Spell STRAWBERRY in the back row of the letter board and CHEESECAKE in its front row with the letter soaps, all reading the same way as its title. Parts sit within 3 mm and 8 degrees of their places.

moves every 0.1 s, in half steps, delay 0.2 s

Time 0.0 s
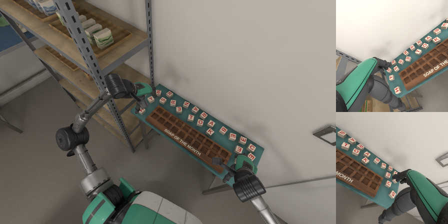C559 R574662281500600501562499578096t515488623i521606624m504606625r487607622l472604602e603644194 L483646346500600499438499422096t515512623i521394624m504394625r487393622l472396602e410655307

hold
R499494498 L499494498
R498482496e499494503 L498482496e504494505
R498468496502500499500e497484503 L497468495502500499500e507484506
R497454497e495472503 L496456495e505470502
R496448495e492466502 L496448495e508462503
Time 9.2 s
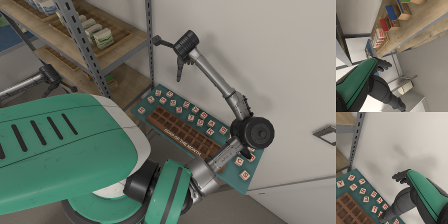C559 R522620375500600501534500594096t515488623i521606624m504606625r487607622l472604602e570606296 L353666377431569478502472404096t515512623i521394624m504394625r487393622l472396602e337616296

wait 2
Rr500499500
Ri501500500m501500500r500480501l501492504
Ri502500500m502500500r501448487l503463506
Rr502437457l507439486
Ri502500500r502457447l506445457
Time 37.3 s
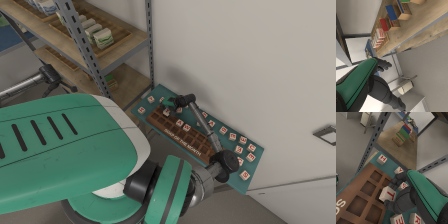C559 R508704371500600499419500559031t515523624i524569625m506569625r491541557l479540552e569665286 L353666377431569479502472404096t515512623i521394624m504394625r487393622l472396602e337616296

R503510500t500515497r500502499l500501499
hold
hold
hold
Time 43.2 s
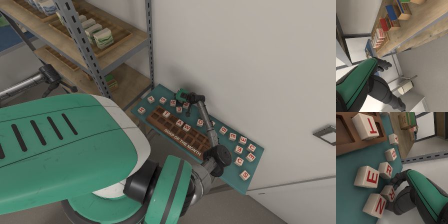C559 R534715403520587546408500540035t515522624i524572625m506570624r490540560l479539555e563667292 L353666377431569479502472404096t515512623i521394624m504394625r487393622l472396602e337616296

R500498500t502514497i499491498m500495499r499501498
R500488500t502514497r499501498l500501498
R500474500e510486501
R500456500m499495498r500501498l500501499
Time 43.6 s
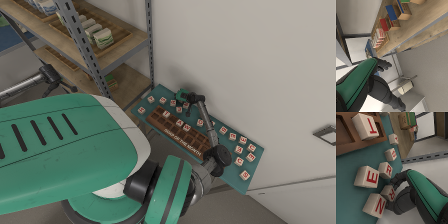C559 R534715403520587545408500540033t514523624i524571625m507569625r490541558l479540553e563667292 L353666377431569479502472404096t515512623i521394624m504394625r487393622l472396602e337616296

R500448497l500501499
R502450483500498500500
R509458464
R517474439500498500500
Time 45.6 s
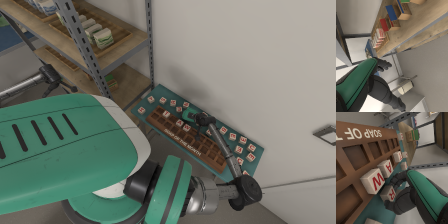C559 R542715367518587546407500537032t514523624i524571625m506569624r490542556l478542551e580658259 L353666377431569479502472404096t515512623i521394624m504394625r487393622l472396602e337616296

hold
R500500500t501507499i499495500m500498500
Rt501500500i500499500m500499500
Rt500499500i500501500m500501500
Rt500499500i500502500m500502500
R500492500t500499500i500503500m500503500
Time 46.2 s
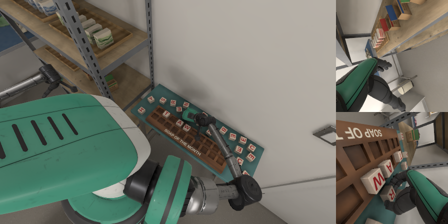C559 R543715367518587546407500537033t514522624i524572626m506569625r490542556l478542551e580658259 L353666377431569479502472404096t515512623i521394624m504394625r487393622l472396602e337616296

R500484500t500498500i500503500m500503500
R500472500t500493500i500507500m500508500r500500503l500500502
R501466501500502500500m500508500r500499504l500499503
R516462504496508502500r500498508l501498506
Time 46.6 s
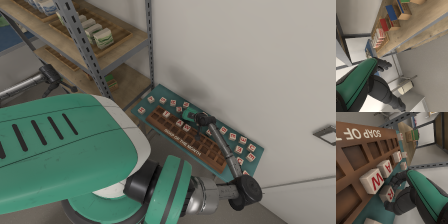C559 R542714367518587546407500537038t515520624i524575626m506572625r490542556l478542551e580658259 L353666377431569478502472404096t515512623i521394624m504394625r487393622l472396602e337616296

R534464507490514505500r500499506
R563466515483524509500l500500503
R583472520478534515500r500500502l500500502
R591482523476538516500r500500502l500500502
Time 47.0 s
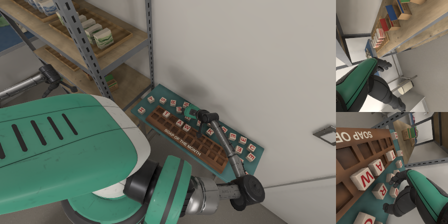C559 R546707368520588543409500542051t515514624i524580626m506580625r490540563l479540556e581655260 L353666377431569479502472404096t515512623i521394624m504394625r487393622l472396602e337616296

R586494520478536515500
R566510515483526512500
R544522509490518507500l500499501
R523528505
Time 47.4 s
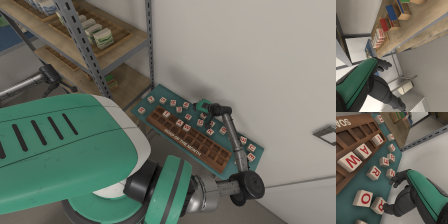C559 R563703372518595523422500562052t515513624i524580626m506580625r490540566l478540559e581654264 L353666377431569479502472404096t515512623i521394624m504394625r487393622l472396602e337616296

R507526501499504501500
R500518500
R500512500
hold
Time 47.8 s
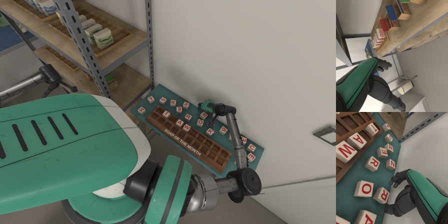C559 R569708373516597517427500569052t515513624i524580626m506580625r490540566l478539560e580656267 L353666377431569479502472404096t515512623i521394624m504394625r487393622l472396602e337616296

hold
hold
R499516499t500503500i500497500m500498501
R499530499t500505500i500495500m500496501
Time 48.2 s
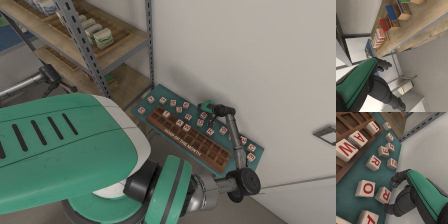C559 R569710373516597517427500569052t515513624i524580626m506580625r490540566l478539560e580657267 L353666377431569478502472404096t515512623i521394624m504394625r487393622l472396602e337616296

R499528499i500495500m500495500
R501512501t500505500i500494500m500494500
Rt500504500i500494500m500494500
Rt500504500i500494500m500495500
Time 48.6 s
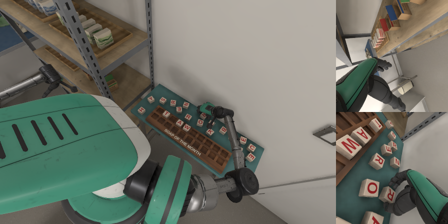C559 R568714373516597517427500569043t515518624i524576626m506576625r490540566l478539560e579658267 L353666377431569478502472404096t515512623i521394624m504394625r487393622l472396602e337616296

Rt500504500i500494500m500495500
R500498500t500504500i500494500m500494500
R500488500t500499500i500499500m500497500
R500474500t501506499i499497499m500498499l501500499
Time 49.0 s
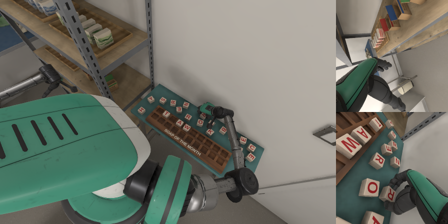C559 R568714373516597517427500569034t515521625i524569626m506570626r490540566l478539560e579658267 L353666377431569479502472404096t515512623i521394624m504394625r487393622l472396602e337616296

R500458500t501513497i499495498m500497498r500500497l501501498
R499448499500498500500t501517496i499493498m500495497l501501497
R489448498500488500500r500500497
R477458495500478500500i499491498m500493498r500500497l501500498e504484507
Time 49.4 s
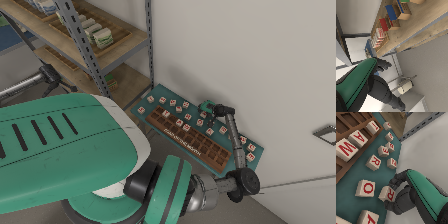C559 R568709373516597517427500569032t515522624i524568626m506569625r490540565l479539558e580657267 L353666377431569478502472404096t515512623i521394624m504394625r487393622l472396602e337616296

R460472493500462500500r500500497l500500498
R450484489500450500500l500500498
R440494488500440500500r500500497l500500498
R436498486500438500500
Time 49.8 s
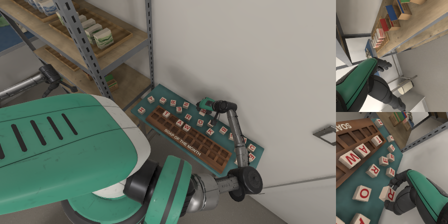C559 R563701371513597520415500553031t515522624i524568626m506569625r490540561l479540555e580654268 L353666377431569479502472404096t515512623i521394624m504394625r487393622l472396602e337616296

R436500486500436500500r500501497l500501498
R437500488499436499500
R435500488499436499500
R435500488500436500500t502515497r499501498l500501498
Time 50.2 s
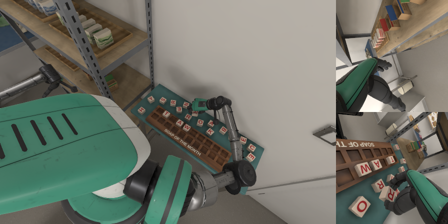C559 R550701369502597524401500512031t515522624i524568625m506569625r490541558l479540553e578656274 L353666377431569479502472404096t515512623i521394624m504394625r487393622l472396602e337616296

R435500488500436500500
R436500489500436500500e475498553
R435500488500436500500r500502499
R437500488500436500500
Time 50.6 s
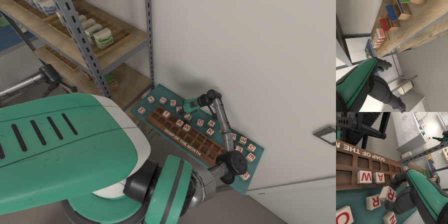C559 R538701367493597523404500472031t515522624i524568625m506569625r490542556l478541551e573658284 L353666377431569479502472404096t515512623i521394624m504394625r487393622l472396602e337616296

R440500488500440500500
R446502490499448499500
R460514493499462499500
R474524495500476500500
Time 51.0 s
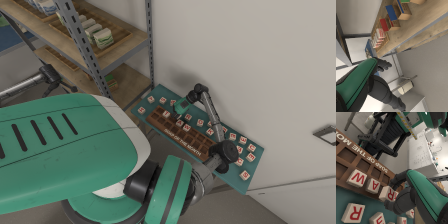C559 R524700364483597517429500430031t515522624i524568625m506569625r490543556l478541551e567658295 L353666377431569479502472404096t515512623i521394624m504394625r487393622l472396602e337616296

R489526498500488500500
R496522499
R500516500
R500510500
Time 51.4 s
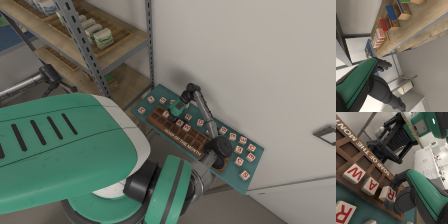C559 R519705363481597514441499419031t515522624i524568625m506569625r490543556l478541551e562659299 L353666377431569479502472404096t515512623i521394624m504394625r487393622l472396602e337616296

R500504500
hold
hold
hold
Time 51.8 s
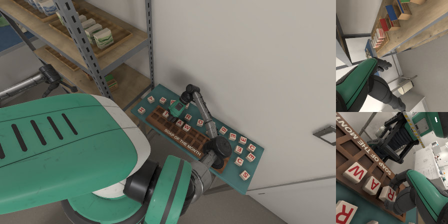C559 R519707363481597514441500419031t515522624i524568625m506569625r490543556l478541551e562660299 L353666377431569478502472404096t515512623i521394624m504394625r487393622l472396602e337616296

R500504500
R500506500
R501512499
R501514499
R500516500
R500512500
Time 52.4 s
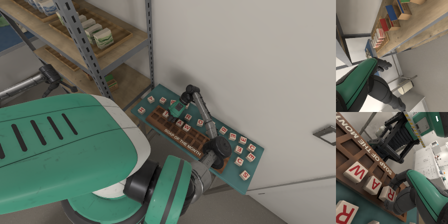C559 R519708363481597514441500420031t515522624i524568625m506569625r490543556l478541551e562661299 L353666377431569478502472404096t515512623i521394624m504394625r487393622l472396602e337616296

hold
R500502500
hold
hold
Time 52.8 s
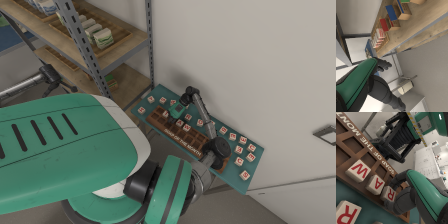C559 R519711363480597514441499420031t515522624i524568625m506569625r490543556l478541551e561662299 L353666377431569478502472404096t515512623i521394624m504394625r487393622l472396602e337616296

Rt501511498i499494499m500495498
R500502500t500504500i500498500m500498500
Rt500499500i500501500m500501500
R500500500t500499500i500501500
R500494500t500499500i500502500m500502500
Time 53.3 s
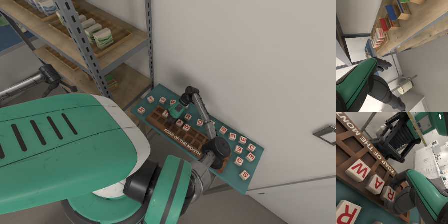C559 R519711363481597514441499420032t515521624i524568626m506569625r490543556l478541551e561662299 L353666377431569479502472404096t515512623i521394624m504394625r487393622l472396602e337616296

R500484500t500498500i500503500m500503500
R500472500t500495500i500507500m500507500r500499501l500499501
R501466499500502500500t500492500i500510500m500509500r500499502l501498503
R506468500500510500500t500495500r500498506l501498505
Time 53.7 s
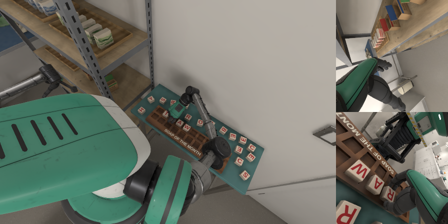C559 R519710363481597514441499420036t515519624i524570626m506571625r490543556l478541551e561661299 L353666377431569478502472404096t515512623i521394624m504394625r487393622l472396602e337616296

R510474501499520499500m500504500r500499504e518488490
R516484504496534496500r500499506
R524494506494546495500r500499505l500500502
R529498508493552496500
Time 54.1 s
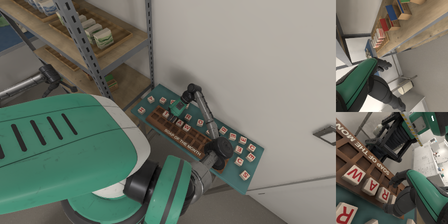C559 R520704363482597515435500424052t515513624i524580626m507580625r490541560l479539555e564659298 L353666377431569478502472404096t515512623i521394624m504394625r487393622l472396602e337616296

R530500506493556496500l500500502
R530498506491558497500r500500501
R531498508491558497500r500500501l500500502
R531498508491556497500
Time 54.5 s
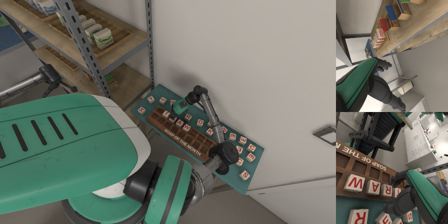C559 R525703364491598515413500451052t515513624i524580626m507580625r490540565l478539557e568659293 L353666377431569478502472404096t515512623i521394624m504394625r487393622l472396602e337616296

R531500508490556499500
R533500509492558500500
R533498509492558500500e520490467
R531498508490558502500
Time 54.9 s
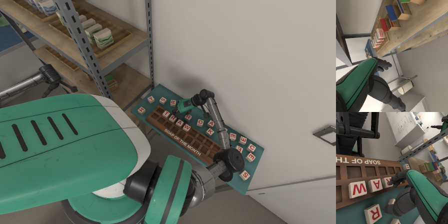C559 R532703366499599510401500489052t515513624i524580626m507580625r490540566l478539559e572659286 L353666377431569478502472404096t515512623i521394624m504394625r487393622l472396602e337616296

R531498508492556503500
R529500508492552503500
R527500506493546504500
R520512505494534503500
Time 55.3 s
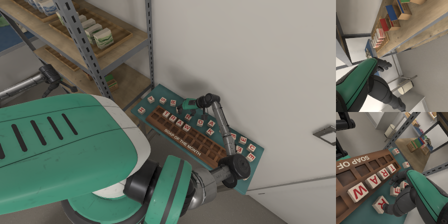C559 R538703367501600504405500530052t515513624i524580626m507580625r490540566l478539559e575658279 L353666377431569478502472404096t515512623i521394624m504394625r487393622l472396602e337616296

R514524502499524501500
R506528503500512500500
R503524500
R500516500
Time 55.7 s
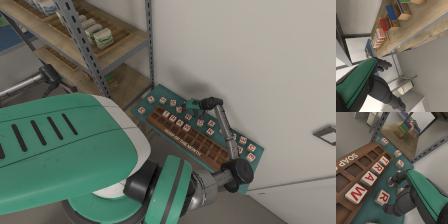C559 R543705368500600500415500553052t515513624i524580626m507580625r490540566l478539559e577658276 L353666377431569478502472404096t515512623i521394624m504394625r487393622l472396602e337616296

R500510500
hold
R500502500
hold
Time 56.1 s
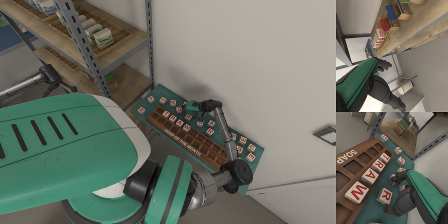C559 R543709368500600500416500555052t515513624i524580626m507580625r490540566l478539559e576659275 L353666377431569479502472404096t515512623i521394624m504394625r487393622l472396602e337616296

R499500499
R499502499t500503500i499497500m500497500
R499516499500498500500t500505500i499494500m500495500
R500530500m500495500
R500526500500498500500t500505500i500494500m500495500
